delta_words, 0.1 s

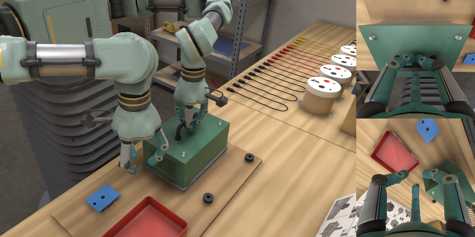R -73 445 441, 0 100 0, 38 0 93, 36, tips 0 -26 146, 22 13 146, -23 13 147. L 43 486 623, 0 100 0, -16 0 -99, 0, tips 0 7 148, 7 -4 147, -7 -4 148. Base. Camera 632, 1 60 80, 100 -2 0

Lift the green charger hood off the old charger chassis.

R right 0 open 1t500500500i500500500m500500499 L up 6 open 1t500494497i495503497m507504496 B500500500
